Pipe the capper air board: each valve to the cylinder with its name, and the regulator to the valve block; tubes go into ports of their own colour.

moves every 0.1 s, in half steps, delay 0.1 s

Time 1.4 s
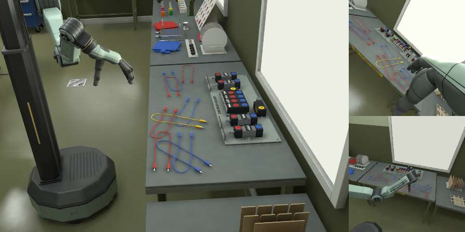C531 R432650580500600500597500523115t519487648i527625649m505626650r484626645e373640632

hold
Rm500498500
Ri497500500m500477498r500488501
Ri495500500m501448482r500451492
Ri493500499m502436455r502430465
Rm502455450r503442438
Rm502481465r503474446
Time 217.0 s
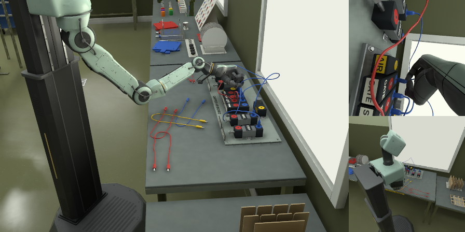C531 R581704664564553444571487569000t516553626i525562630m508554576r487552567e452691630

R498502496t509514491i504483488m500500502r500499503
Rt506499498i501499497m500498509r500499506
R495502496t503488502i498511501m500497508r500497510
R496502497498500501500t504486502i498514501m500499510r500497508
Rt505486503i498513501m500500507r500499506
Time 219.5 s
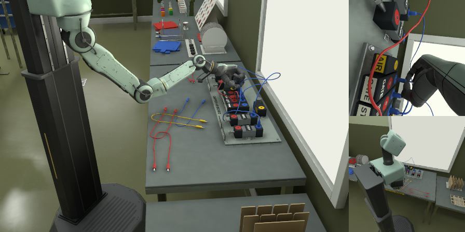C531 R581704664562553442571492570000t523544628i525566630m507552589r487549579e453690631

R498502501t504526483i506475482m500500496r500500496
R496510502502500499500t504526483m500500496r500500497
R495520498504500498500m500500496r500500497
R491532496504500495500i506476483m500500496r500500497
R490544494506500495500t505526484m500500496r500501497
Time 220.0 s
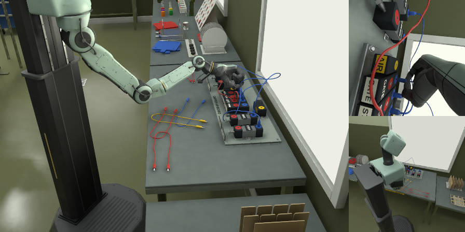C531 R581704664564552444571487569000t521546627i525564629m508552581r487549573e452691630

R490558494505500497500m500500496r500501497
R489564492
R489562492498500505500i506474482m500501498r500501497
R493560495
R494560496
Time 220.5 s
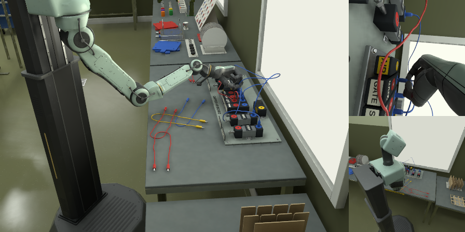C531 R580705664567552447570481569000t519548627i525566630m508553577r487550569e450693629

R495560496m500501499r500501499
R497560490
hold
R500560491
R501548493491500509500
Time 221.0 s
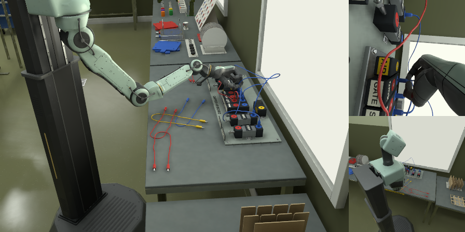C531 R580705664567552447570481569000t518548627i525566630m508554576r487551568e450693629

R504530495487500514500
R505522497487502514500
R503522496
hold
R497522495
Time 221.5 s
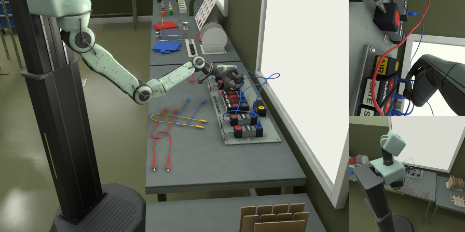C531 R581705665563553444571489569000t519548627i525565630m508554576r487551568e452690631

hold
hold
R497520495
R501510493
R503500492
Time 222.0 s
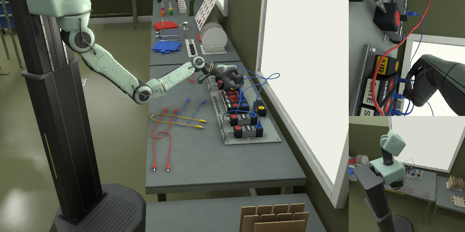C531 R581705664563553443571489569000t519548627i525565630m508554576r487551568e452690631

R504498494
hold
R498506496
R496512497501498497500
R495524496504498495500
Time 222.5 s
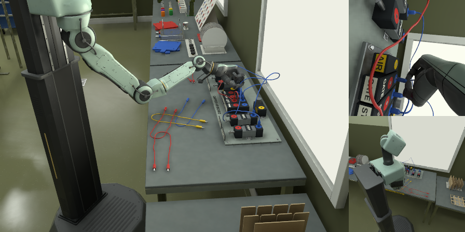C531 R582704664563553443571489569000t520548626i525563629m508554576r487551568e453690631

R495536491504500495500
R495548489505500497500
R495558489504500498500
R495560489
R497556490
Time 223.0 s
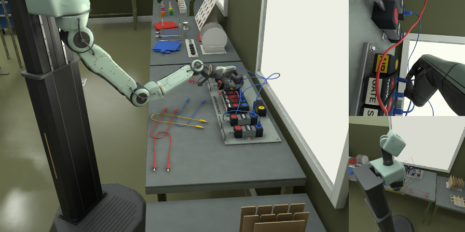C531 R581705663567552447570480569000t518550625i525564629m508554576r487551568e450692628

R501540497490502512500
R503526501487502514500
R503524501489500510500
R499524498
hold
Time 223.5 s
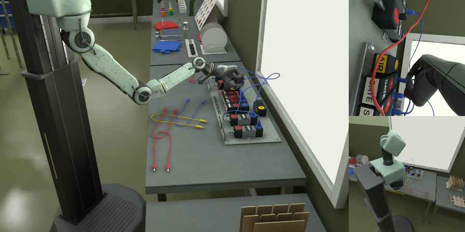C531 R582705664564553445571487569000t518550625i525563628m508554576r487551568e452691630

hold
hold
R501524497
R504524498
R503530496
R501534497
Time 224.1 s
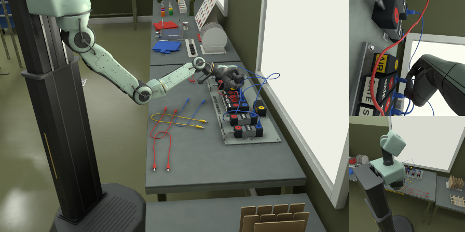C531 R582705664564553444571487569000t518550625i525562628m508554576r487551568e453690630

R499534498
hold
hold
hold
R501534497
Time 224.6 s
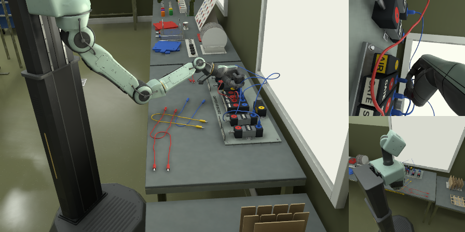C531 R582705664564553445571487569000t518550625i525562628m508554576r487551568e453690630

R501538497
R501544497t508521488i505477484
hold
hold
hold
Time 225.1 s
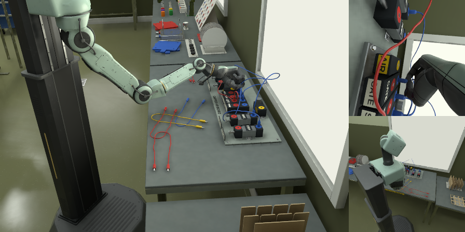C531 R583706664564553445571487569000t517550624i526562628m508554576r487551568e453690630

R499524498
R499514498
R499514498
R499514498
R500514496
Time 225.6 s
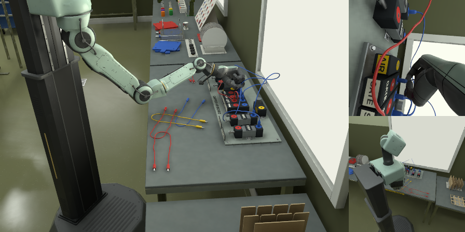C531 R583706664564553444571488569000t517550625i526562628m508554576r487551568e453690630

Ri505477484
hold
R498508496
R498500496
R501496497t508518489i504480486m500500501
Rt506506496i502493494m500500502r500498505
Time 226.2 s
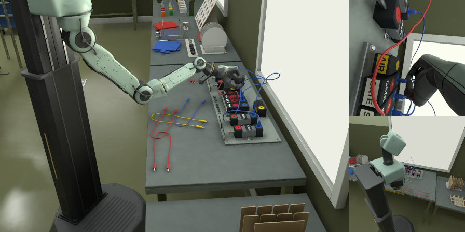C531 R583706664563553444571489569000t518550625i526561629m508554576r487551568e453690630

Rt504492502i499509500m500500509r500499506
Rt503487504i498515502m500499512r500497509
Rt503487504i496515502m500498509r500499508
R500500500t501491502i497509502m500499505
R499500503t501498500i499502500
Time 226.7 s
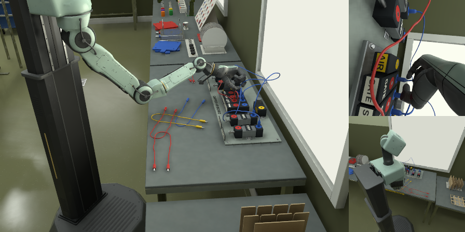C531 R583705663563553444571489569009t522536629i524577631m508552588r487548578e453690630

Rt500501499i500499500
R492492506i500498500
R481478516i500499500
R477456521
R484430513
